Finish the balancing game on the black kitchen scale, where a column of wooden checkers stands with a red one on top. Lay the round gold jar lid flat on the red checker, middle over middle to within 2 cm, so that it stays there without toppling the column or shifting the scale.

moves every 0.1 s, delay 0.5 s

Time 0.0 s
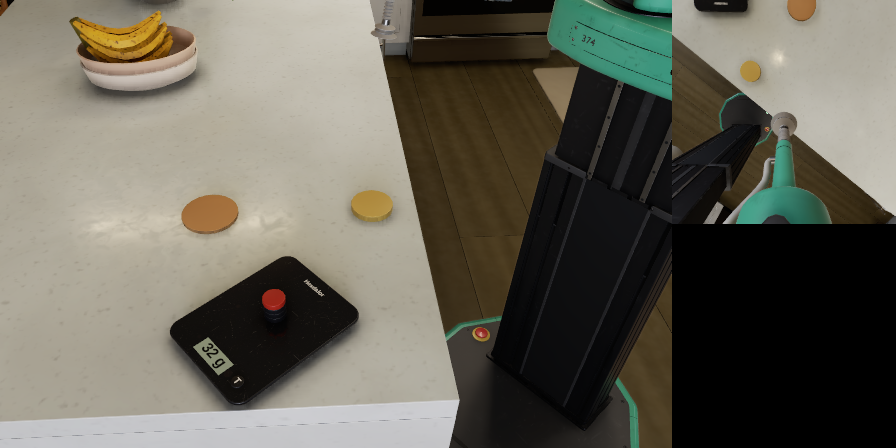C542 R518613494486598487427498568040e571486472

hold
R500502496501499500500
R500506490502498499500
R500512482505495498500
R500518474509493498500
R500523467512492501500
R501524464513491504500
R502526463510490508500
R502526462506489511500
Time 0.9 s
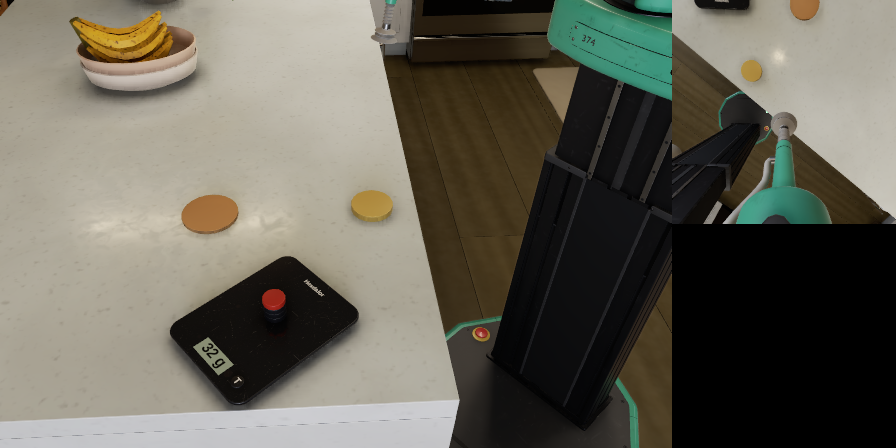C542 R518614492487599489425497567040e570486472

R503529462503488512500
R501531462502488512500
R499535461501488509500
R498538463500488504500
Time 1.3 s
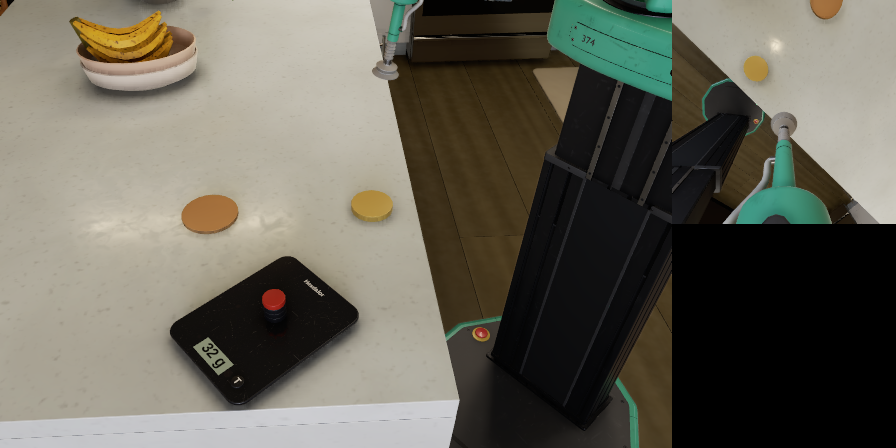C542 R518623481486599503419487557040e566487464

R495539470499490498500
R492539478499492492500
R492533487499495491500
R493523494499497493500
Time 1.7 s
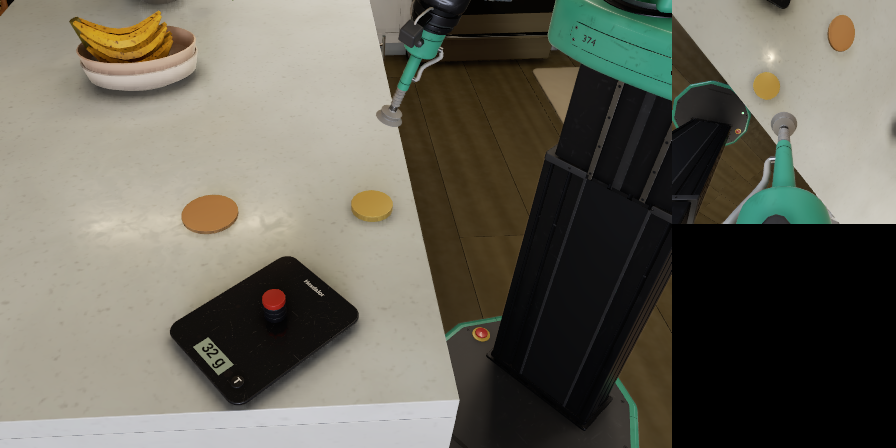C542 R520637463469595505413469540040e560492458

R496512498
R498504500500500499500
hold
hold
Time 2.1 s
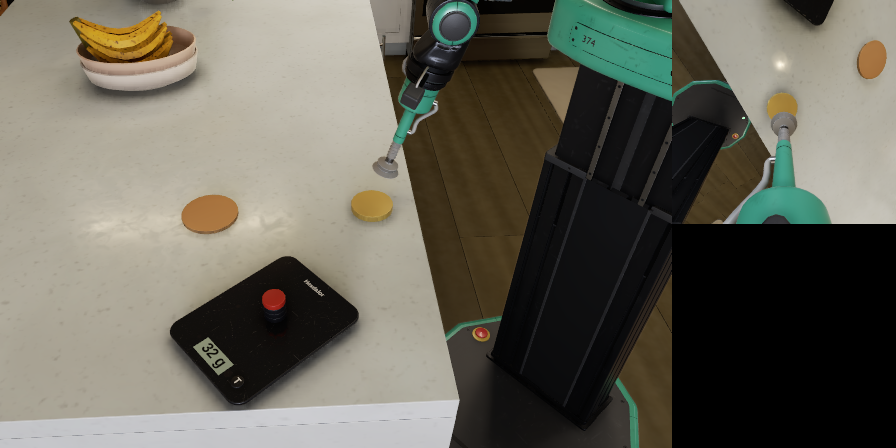C542 R517653451474596501407474527040e546506451

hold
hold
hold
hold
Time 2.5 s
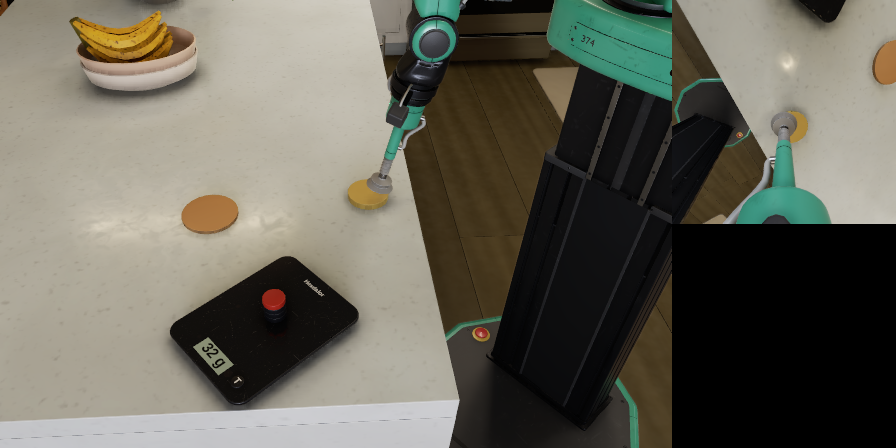C542 R516658450478598500406479527040e541512450

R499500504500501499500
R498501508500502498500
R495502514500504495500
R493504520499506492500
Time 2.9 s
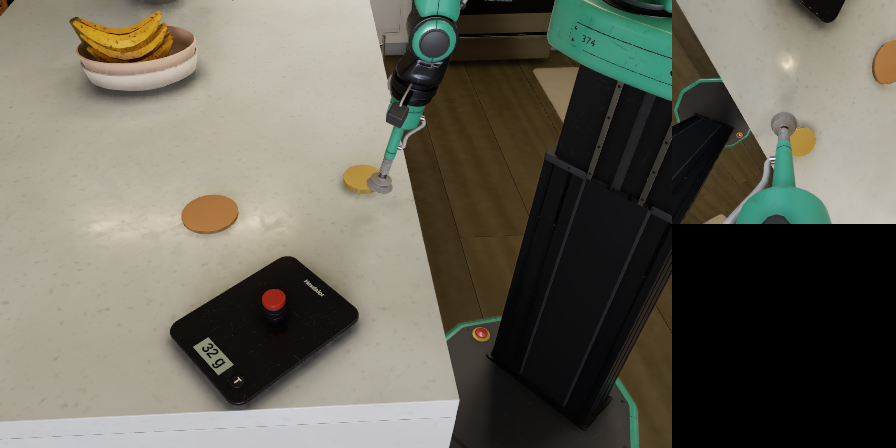C542 R516658450478598500406479527040e542512450

R491507524499508489500
R491510526499508488500
R493513522499507490500
R496515517499505493500
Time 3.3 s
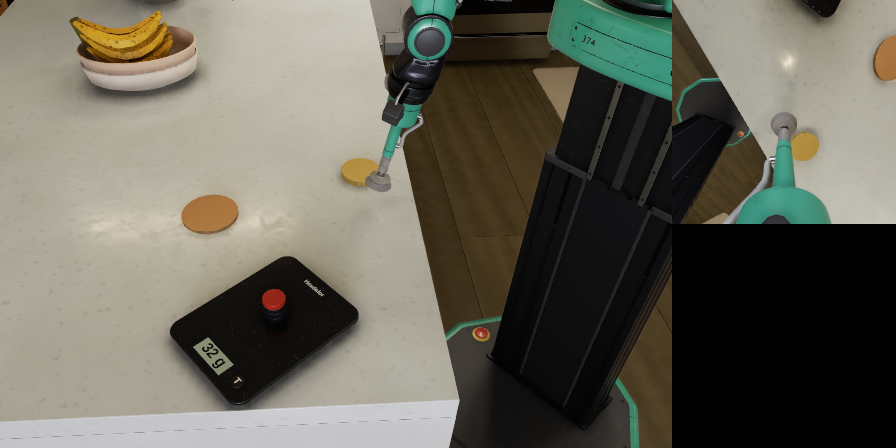C542 R515658452480598501406481528040e541512451

R498514509
R499512503
R500509500
R501507500
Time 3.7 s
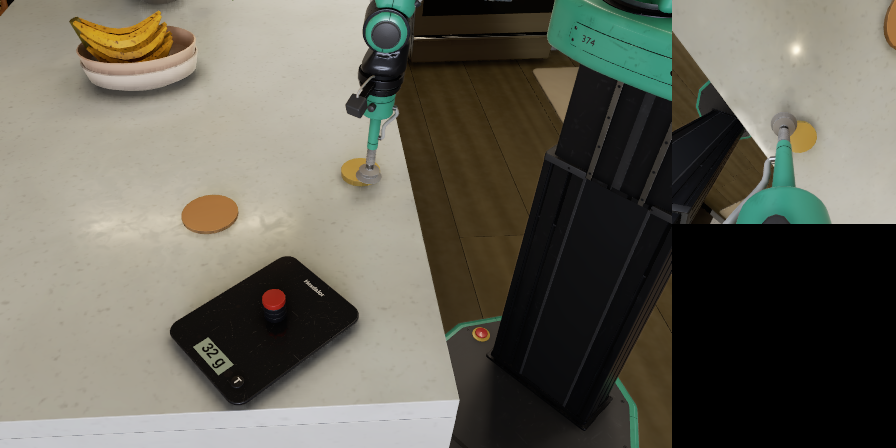C542 R512661461494600501407494537040e538516458

hold
hold
R500500500
hold
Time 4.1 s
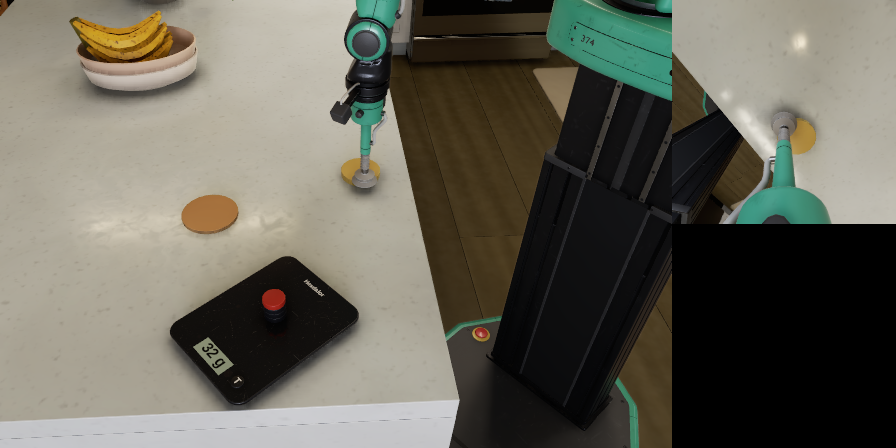C542 R510667465500600500409500541040e534522461

hold
R500496500
R500491501
R500484503500501500500
R501481507500502500500
R498482515500505500500
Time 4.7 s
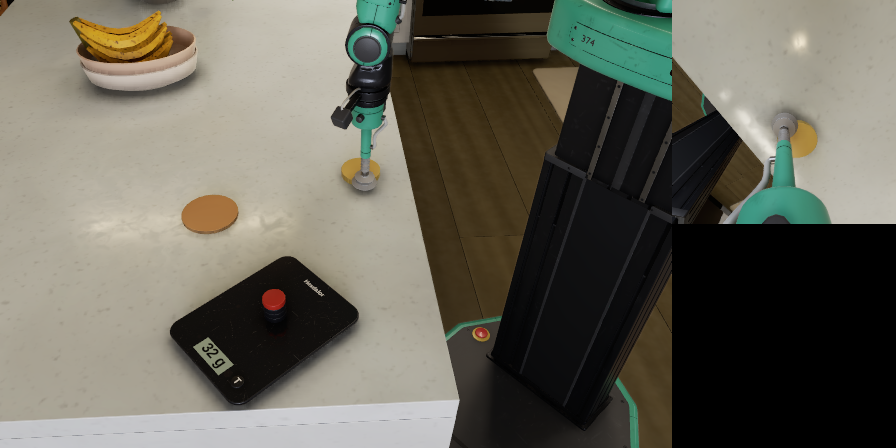C542 R510669465500600500409500541040e534524461

R497489522500507499500
R497503520500506499500
R499515513500503500500
R500518506
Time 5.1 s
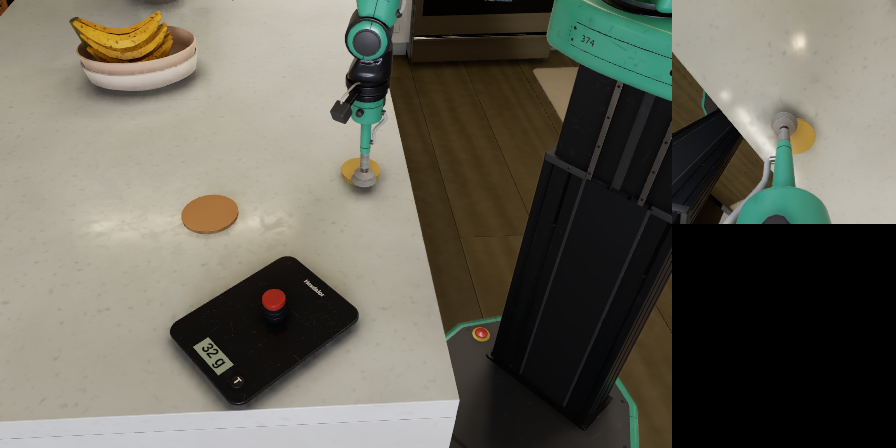C542 R510666466500600500409500542040e535521462

R500514502
R500510500
R501507500
R500503500
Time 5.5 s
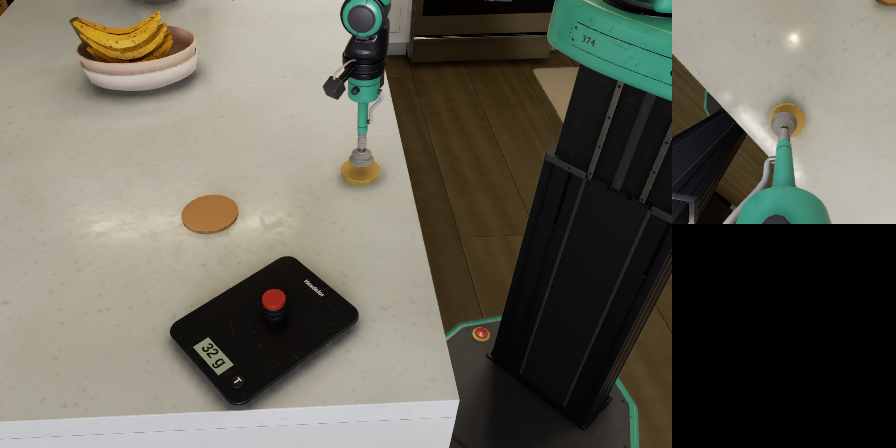C542 R509661473500600500413500549040e537518466

R500501500500501500500
hold
hold
R501500499500500500460
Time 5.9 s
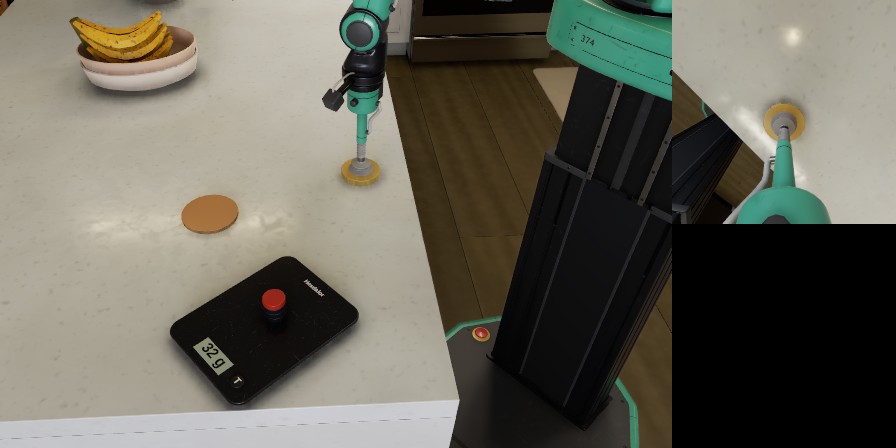C542 R509668474500600500413500549040e535524468

hold
hold
hold
R500500500
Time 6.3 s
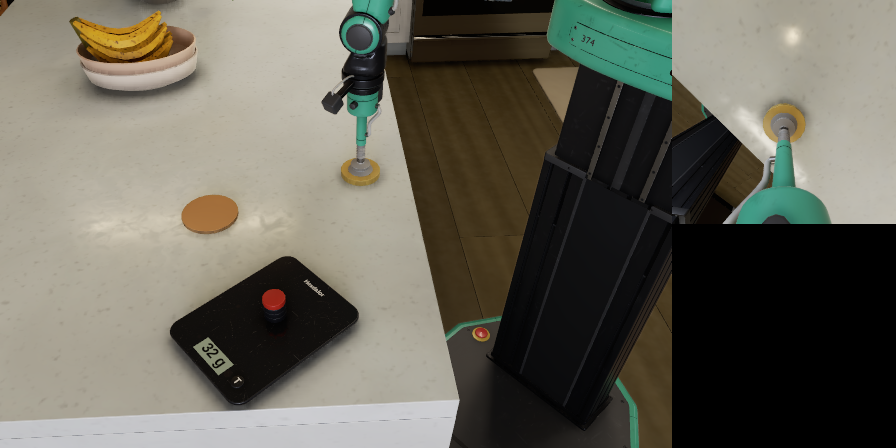C542 R509669475500600500413500550040e534525468

hold
hold
hold
R498500500
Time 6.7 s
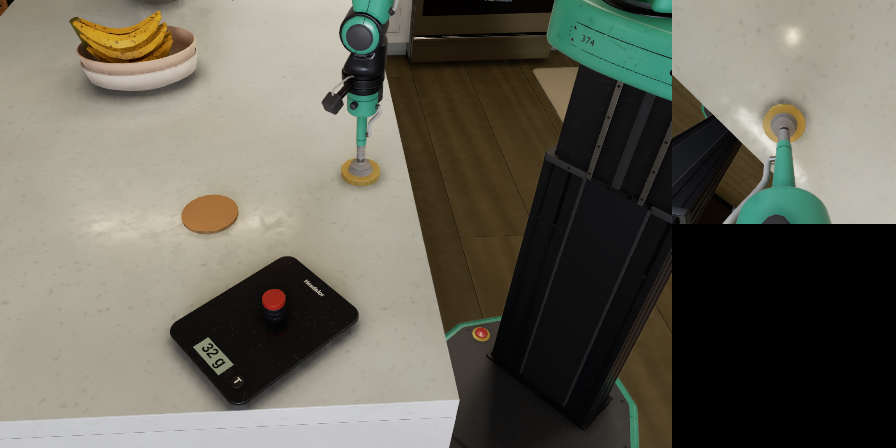C542 R509669474500600500413500550000e534525468

R499492499
R498483497500499501500
R495472490501496504500
R492465482502494508500
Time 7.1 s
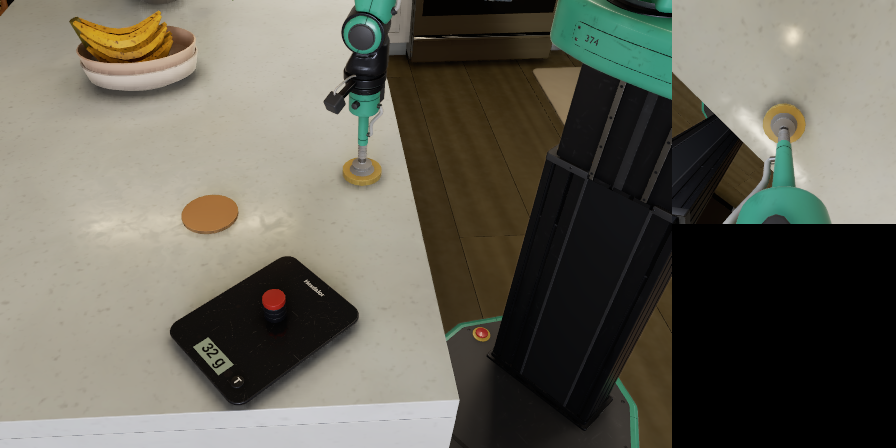C542 R509669474500600500413500550000e534525468

R489466475502492511500
R488471470502491513500
R486477467502490514500
R484480465502490515500
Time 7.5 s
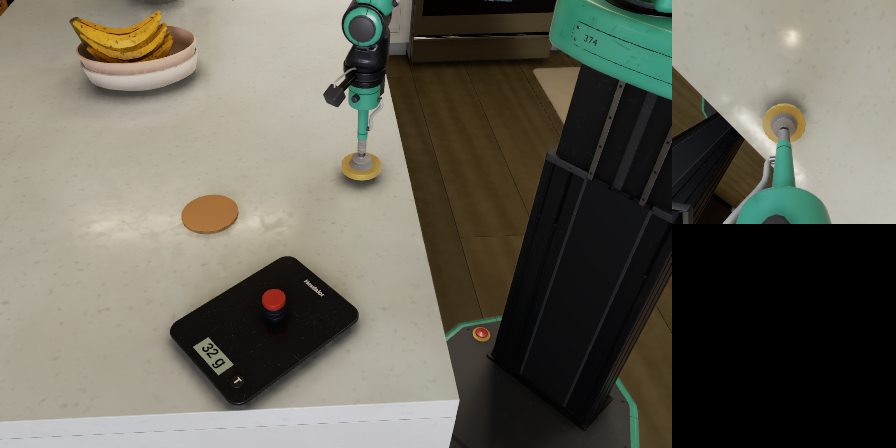C542 R509664473498600500413499549000e536522467

R482484460501489514500
R481486456500488513500
R480487452499487509500
R479489450499487504500
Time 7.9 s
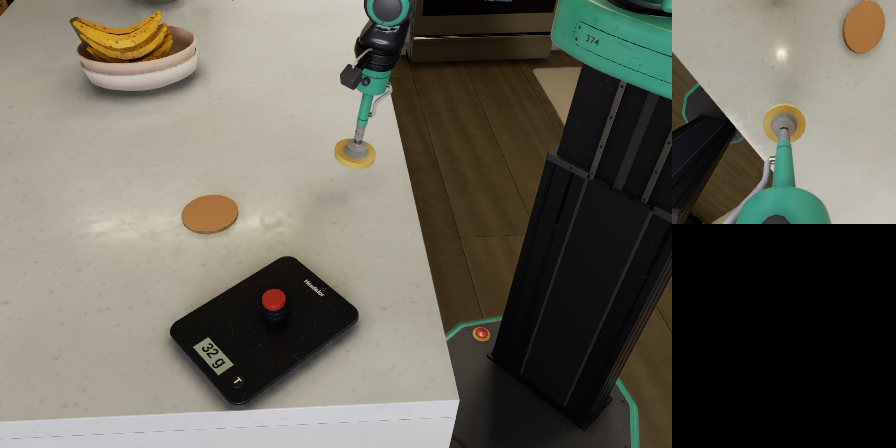C542 R505650463481598502409482538000e542509459

R477491448499487501500
R478494448499487499500
R479497448500488495500
R479499448502489491500
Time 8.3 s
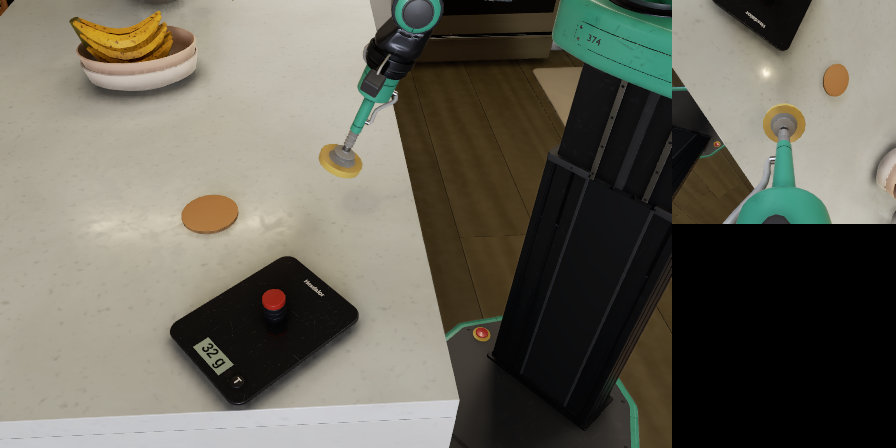C542 R499643446462593499410464523000e547504449

R480502450504490487500
R482504452505491485500
R482507454505491484500
R482511456505492485500
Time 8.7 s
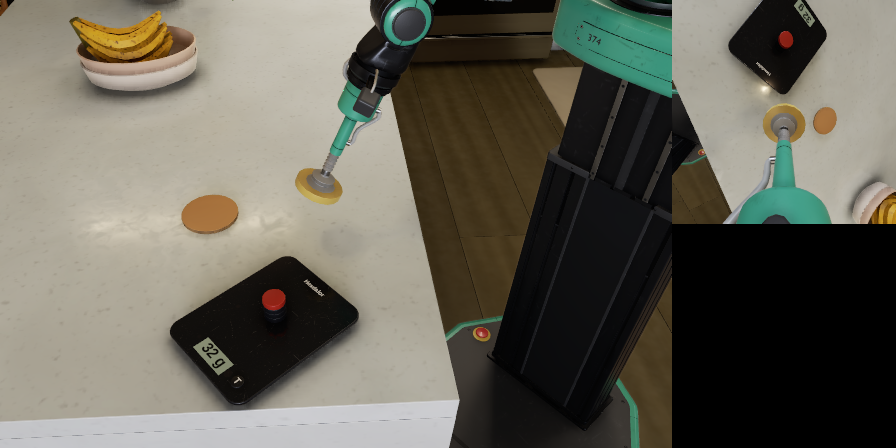C542 R491639425462592491407463506000e547504439

R484518461505493487500
R487523468504495490500
R492523481502497494500
R496519492
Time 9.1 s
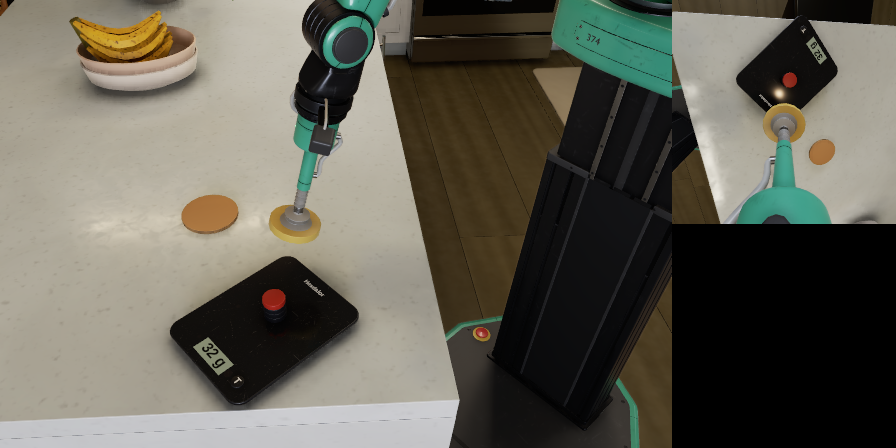C542 R483640405481598494402481491000e543511429

R498510499
R499504500
hold
hold
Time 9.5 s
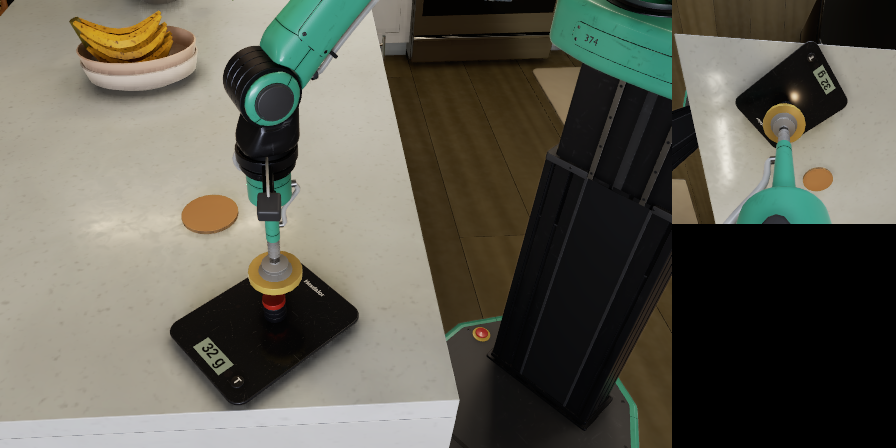C542 R478647390498600500402498482000e535530418

hold
hold
R497501501
R496501501
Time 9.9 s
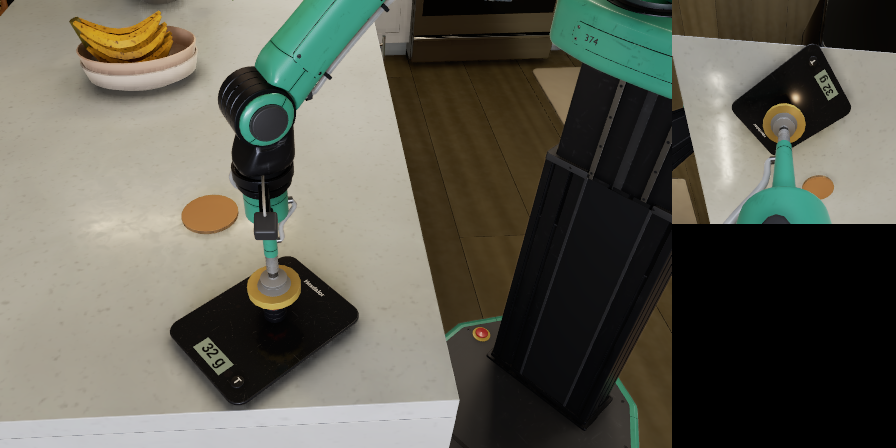C542 R477651388500600500402500481000e534536417

hold
hold
hold
R498502499
R497504500
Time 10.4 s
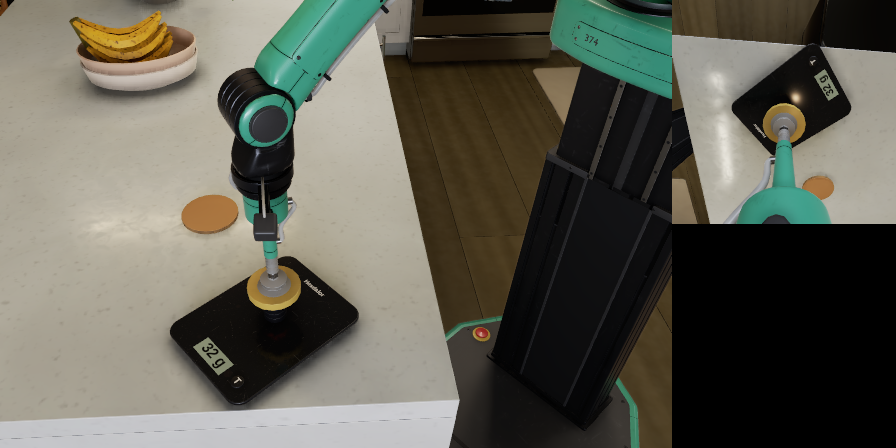C542 R477652388500600500402500481000e534536417

R496505500
R497506501
R498507500
R498506500
R498505500
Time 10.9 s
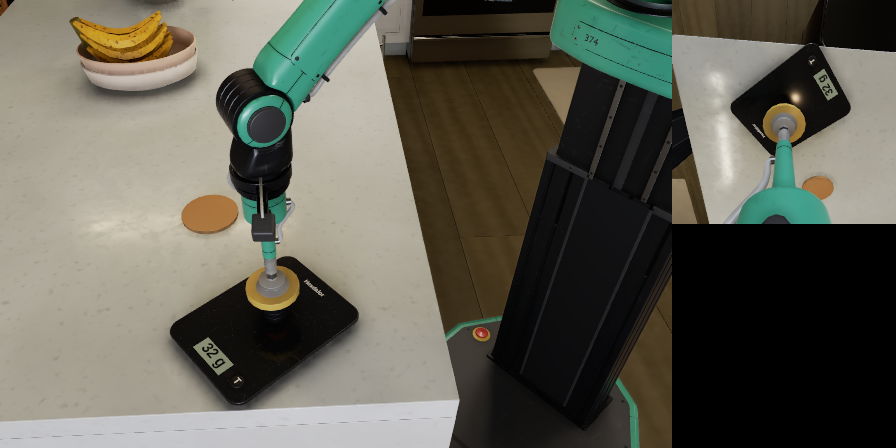C542 R477652388500600500402500481000e534537417

R498504500
R498504500
R498504500
R499505500
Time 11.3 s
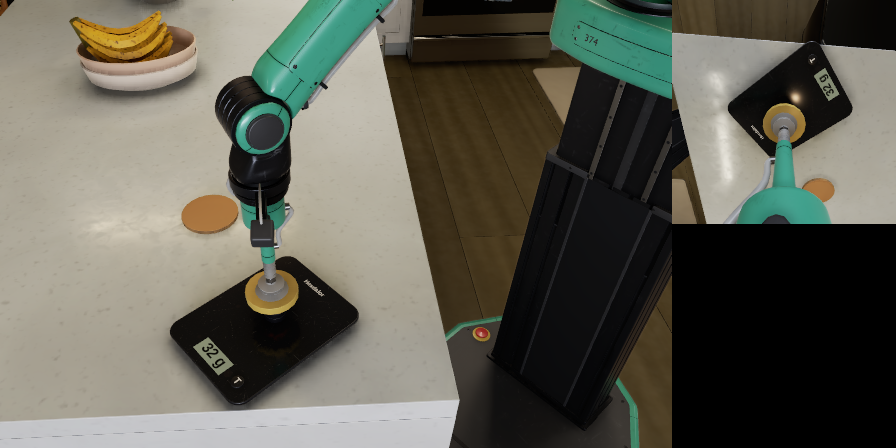C542 R476654389500600500402500481000e533539417

R498501500
R499500500
hold
hold
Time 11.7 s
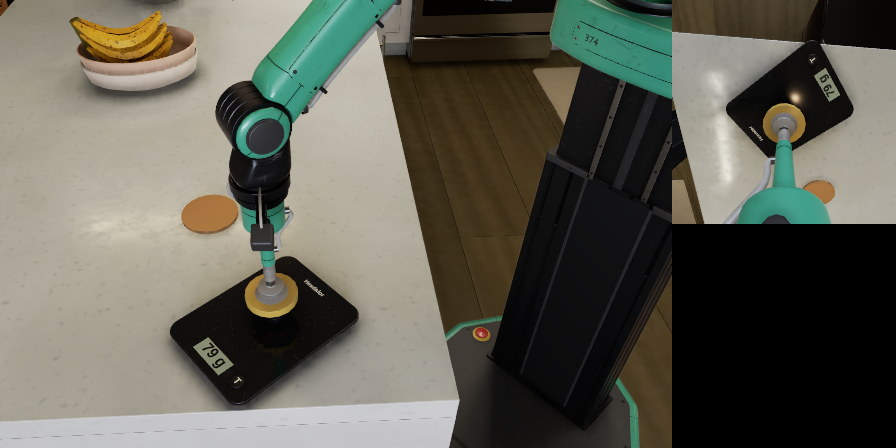C542 R476656388500600500402500481000e533540417

hold
hold
R498501500500500500530
hold
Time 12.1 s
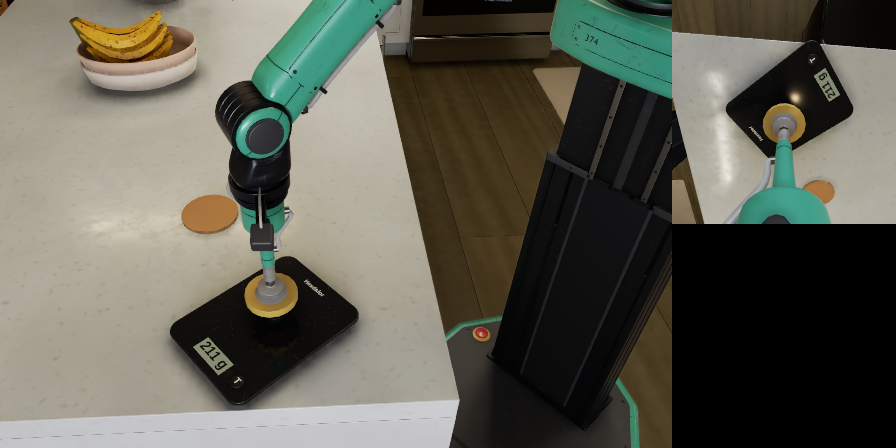C542 R476656388500600500402500481000e533540417

hold
hold
R501500501
hold
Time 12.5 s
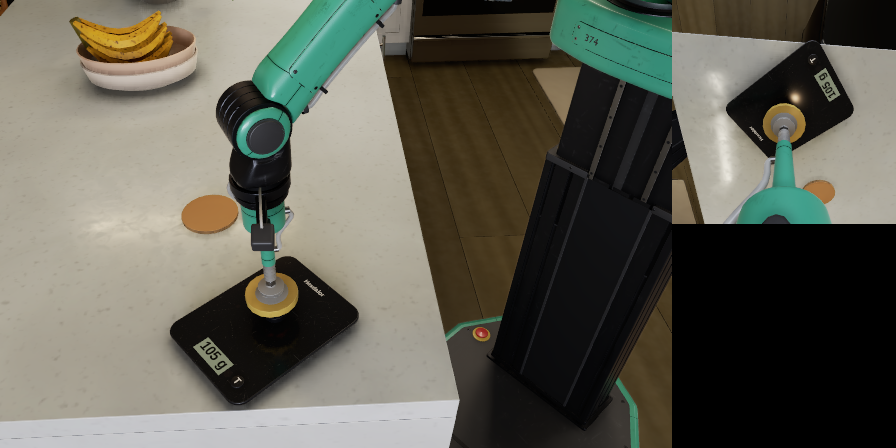C542 R476656388500600500402500481000e533540417

hold
R501499501
R500498501
R500491501
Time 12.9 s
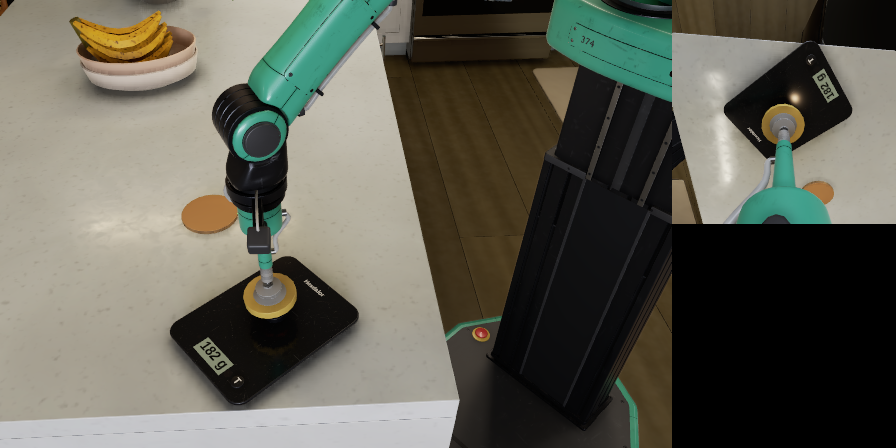C542 R475656388500600500402500481040e533539417

R502481502500500501500
R506470504497501506500
R510463505494501511500
R513464507493500515500
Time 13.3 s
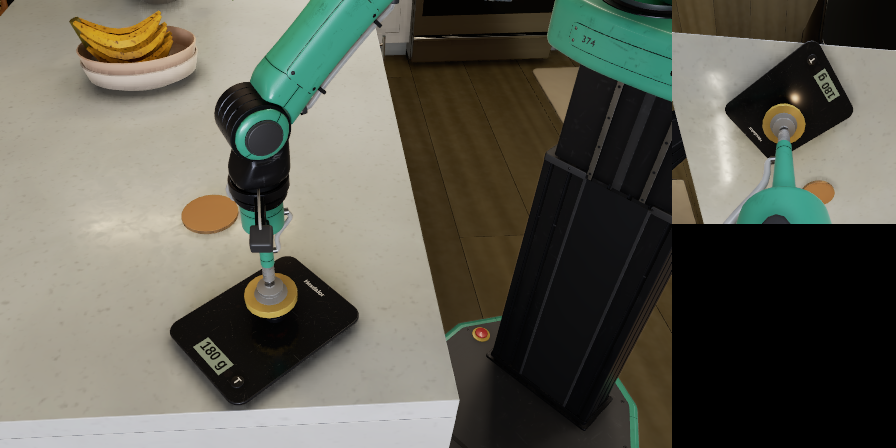C542 R476656388500600500402500481040e533539417

R515468508492500516500
R517471508492500516500
R516472508493500515500
R515478507495500512500
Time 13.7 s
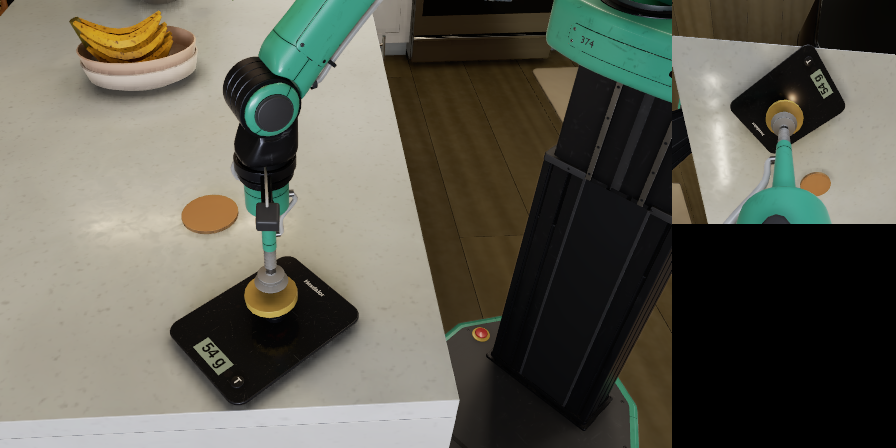C542 R477647389494600497402494482040e535530418

R511485506496500507500
R506492503498500503500
hold
hold
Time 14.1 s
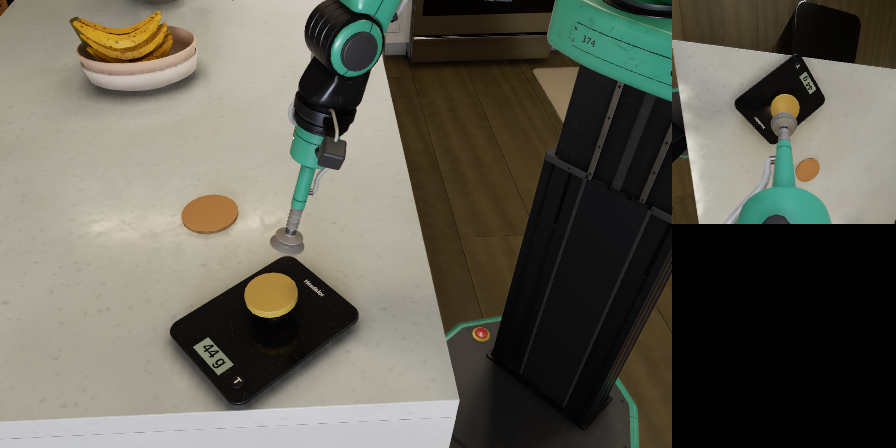C542 R483634392471595486406469484040e547509424

hold
hold
R501499502
R502498503
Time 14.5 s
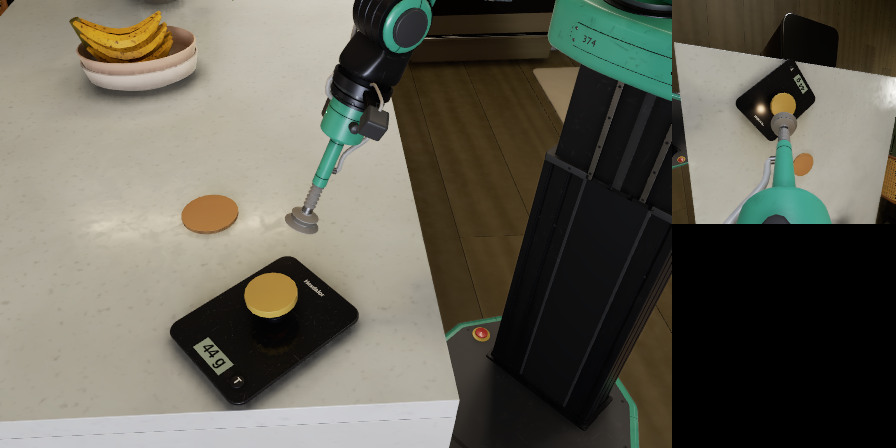C542 R487628394462591481410459486040e554501427

hold
hold
hold
hold
hold
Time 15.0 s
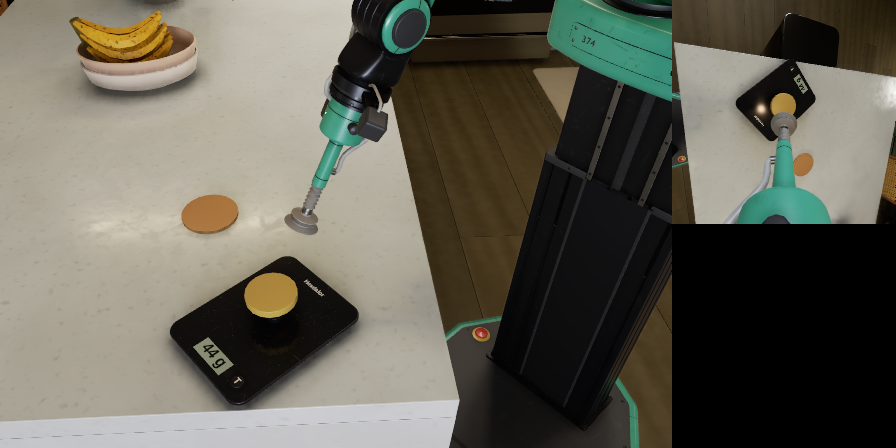C542 R487628394463591482410460485040e554501427

hold
hold
hold
hold
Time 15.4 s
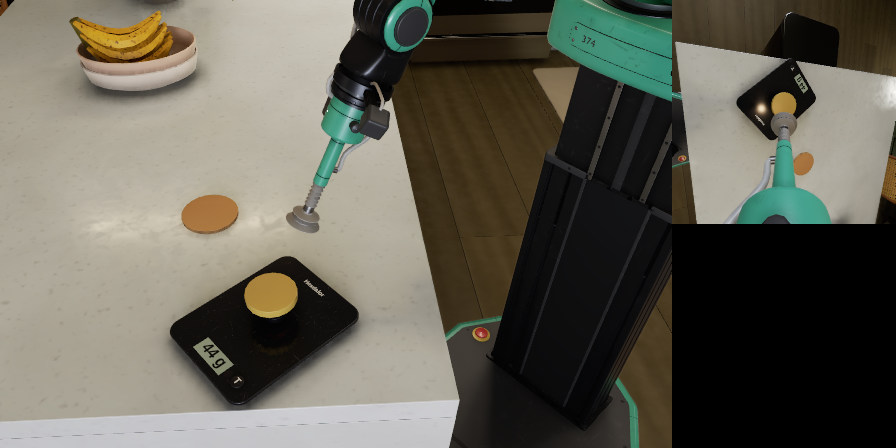C542 R487628394463591482410460485040e554500427

hold
hold
hold
hold
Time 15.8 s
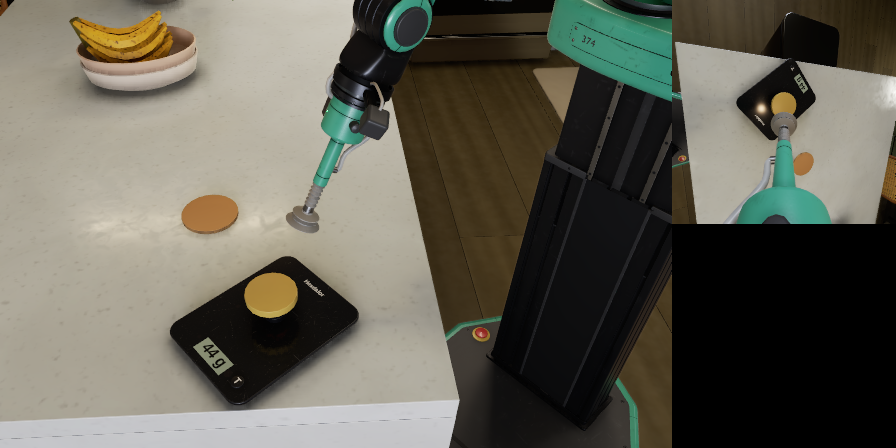C542 R487628394463591482410460485040e554500427

hold
hold
hold
hold
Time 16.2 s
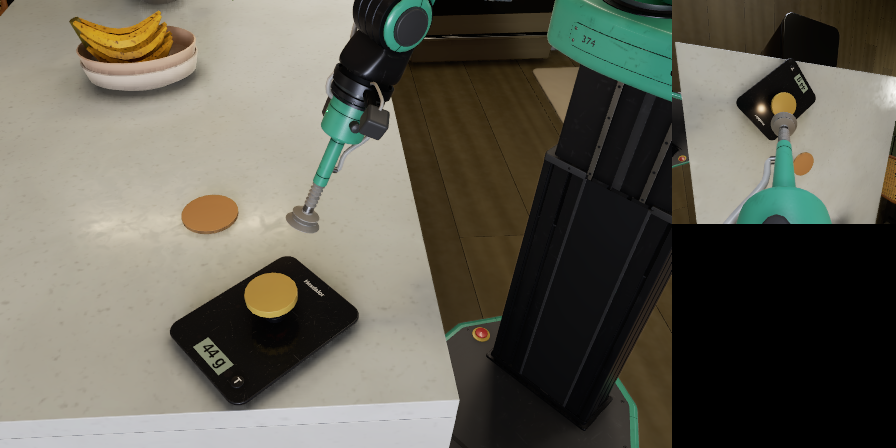C542 R487628394463591482410460485040e554500427

done
